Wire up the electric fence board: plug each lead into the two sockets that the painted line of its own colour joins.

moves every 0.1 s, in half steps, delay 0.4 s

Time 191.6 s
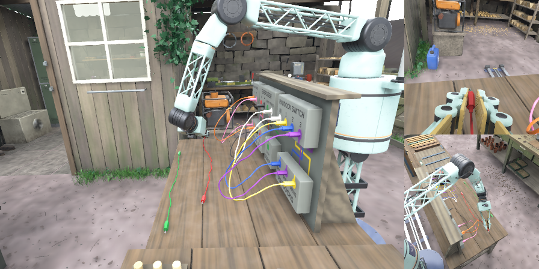C518 R493602560534551579592500461014e525459505

R528464399501560498500
R545468404499562497500
R569474421500564496500
R587480439498566495500
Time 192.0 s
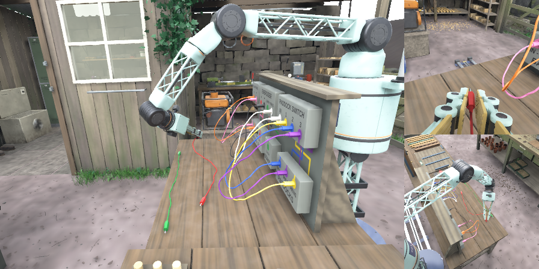C518 R488594540558551564573501432014e524471503

R609488462497566497500
R624494483496566499500
R631498494496562499500
R627500499496556499500
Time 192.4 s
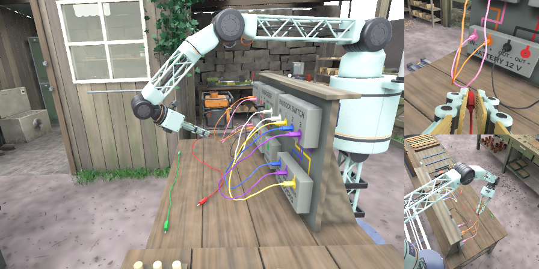C518 R502588523579550535540502408014e523469508

R613500501496540499500
R598500501497524501500
R580502498500512500500
R565502499
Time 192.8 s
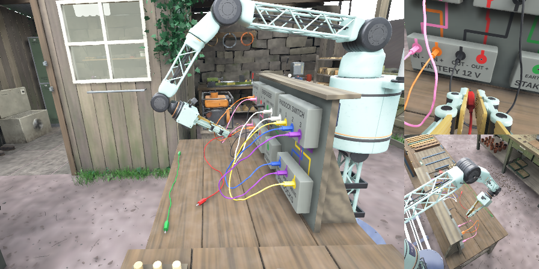C518 R528588521587550501500501400014e524451525

R539502498
R516502498
hold
R500500500
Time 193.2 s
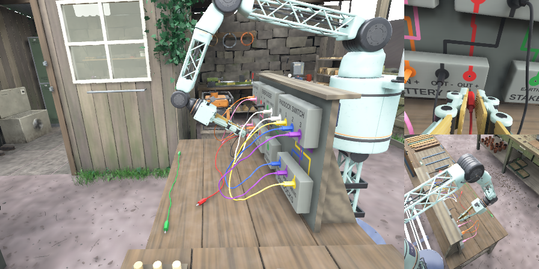C518 R546588521586550490488500401014e526441531

hold
R506500500
R517502500
R522500500
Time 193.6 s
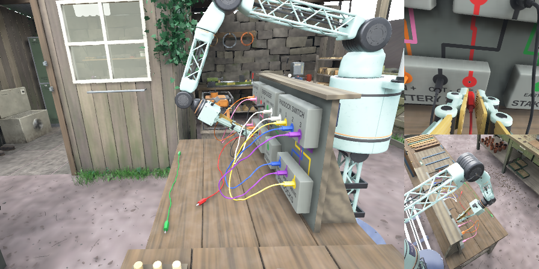C518 R548588521586549490489500401014e526440531

R519500501
R515500499
R515500499
R517500500
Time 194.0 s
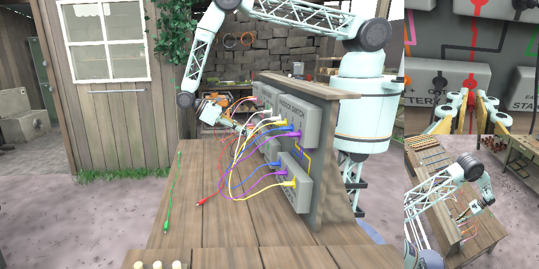C518 R551589521586549490488500401014e527439531

R519500501
R523500500
R528500500
R528500500
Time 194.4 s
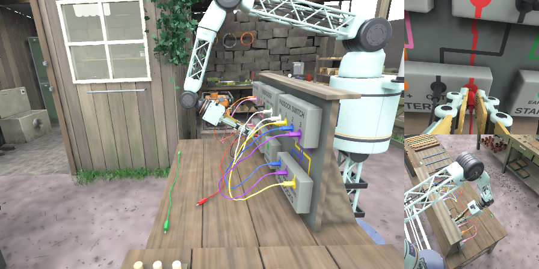C518 R554589521586550490488500401014e527438531

R520500499
R513500499
R502500501
R498500499
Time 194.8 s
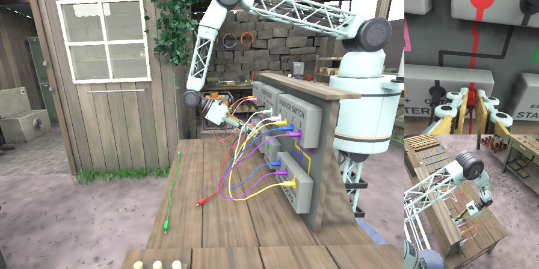C518 R557589521585552490488500401014e528435531

R496500499
hold
hold
R500500500500500500500
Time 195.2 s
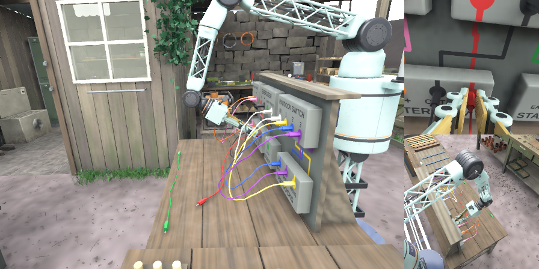C518 R557589521586550490489500401013e528437531

hold
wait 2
R500500500500500500510
R500500500500500500509
hold
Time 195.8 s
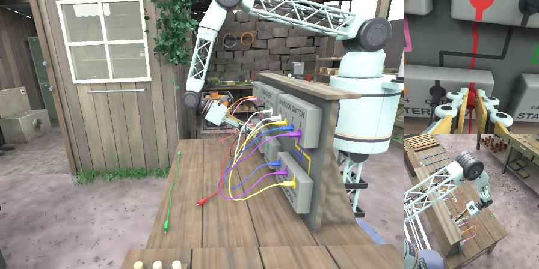C518 R557589521587549491489500401013e527437530

hold
R497498501500500500521
R477488500499502502500
R449474498
R417464494500508500500
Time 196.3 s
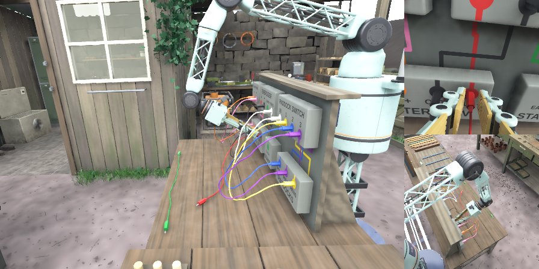C518 R557589521587549491489500401023e527437530

R395464490500516500500
R379472486498532499500
R372482481498546499500
R373494475498556499500
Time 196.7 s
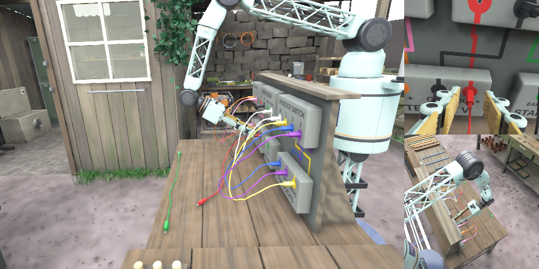C518 R549585521586550490488500401044e528436531

R381502465498562499500
R398508448497564501500
R414512435497564501500
R435514419497566501500
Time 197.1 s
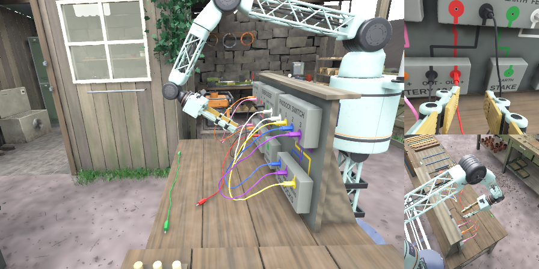C518 R523579517581550470465501406044e526443542

R449516410497566503500
R463516402499566504500
R473518398499566504500
R483518399500564504500
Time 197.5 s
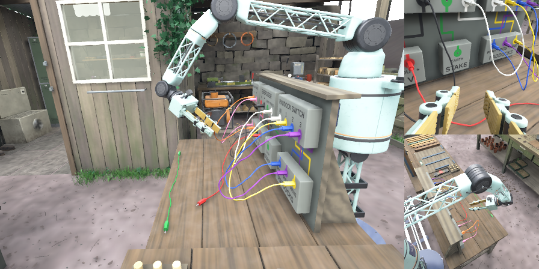C518 R503581505562550440430502429044e525447550

R490520404501558503500
R493522405501554503500
R497528407502548501500
R500532410502546501500
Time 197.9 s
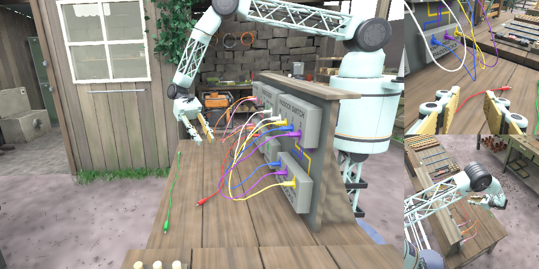C518 R496585484530549418406501466044e528438547

R501540408502542501500
R503548403500540500500
R506554410500532500500
R508556422501522503500
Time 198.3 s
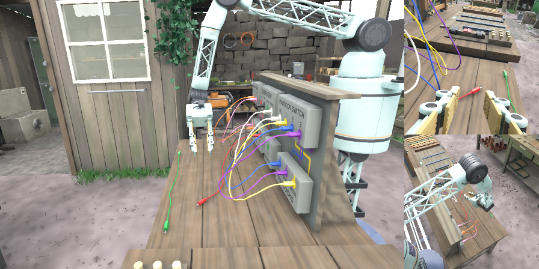C518 R495589464499550413400501502044e528434535

R509550437501512503500
R509544450500506500500
R505530470
R502514488
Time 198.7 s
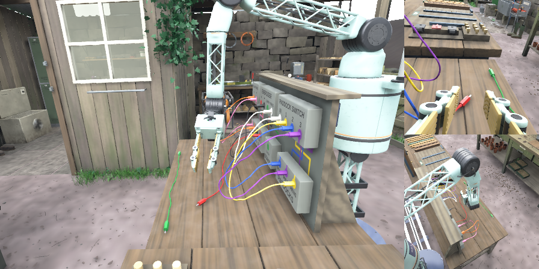C518 R496599445478550416403501526044e527441515

hold
hold
R501502498502500501490
R499514487
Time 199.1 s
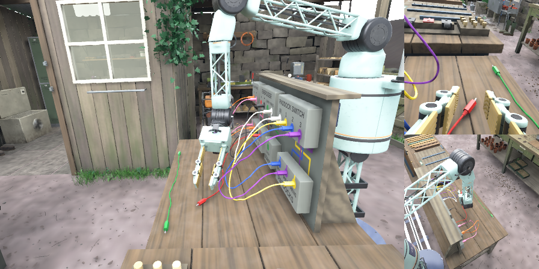C518 R497607436474550417405501530044e527447508

R496530477500500500500
R494538476
R494532483
R497526490
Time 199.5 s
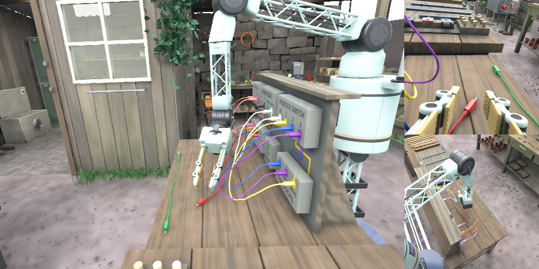C518 R497607436474550417405500530040e527448507

R497522492
hold
hold
R502500501
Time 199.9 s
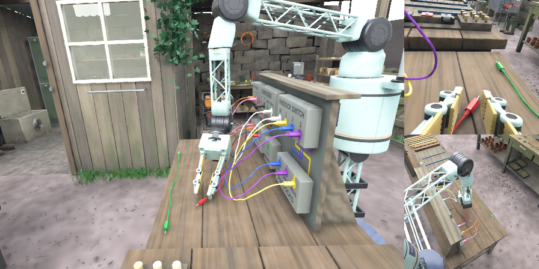C518 R496615431475550417404500529034e526455503

R502502501500500500466
hold
R500500500
hold
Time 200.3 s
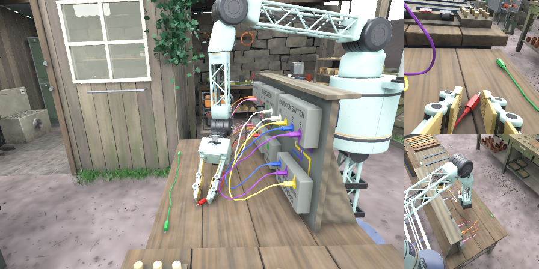C518 R496617431474550417405500530034e526457502

hold
hold
hold
hold
